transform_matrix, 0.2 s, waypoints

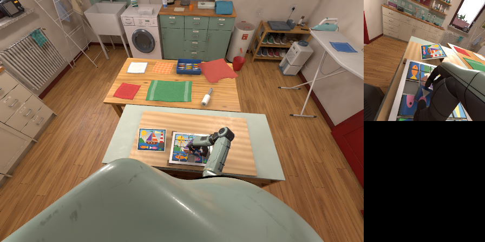R 398 238 57, -23 -9 -97, -36 93 -1, 24, tips 23 26 129, 23 85 131, 8 54 76, -14 51 67. Base. Head 46 55. Camera 80 52 952, 39 41 -82, 72 -69 0
matrix: -0.906 -0.355 -0.231 0.398 -0.343 0.935 -0.095 0.238 0.249 -0.007 -0.968 0.057; gripper: 0.024; thumb: 0.023 0.026 0.129; index: 0.023 0.085 0.131; middle: 0.008 0.054 0.076; ring: -0.014 0.051 0.067
base: 0.000 0.000 0.000
head: 0.804 0.968

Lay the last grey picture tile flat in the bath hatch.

matrix: -0.734 -0.649 -0.198 0.351 -0.627 0.760 -0.168 0.241 0.260 0.001 -0.966 0.049; gripper: 0.008; thumb: 0.023 0.037 0.126; index: 0.024 0.074 0.127; middle: 0.008 0.053 0.076
head: 0.802 0.968
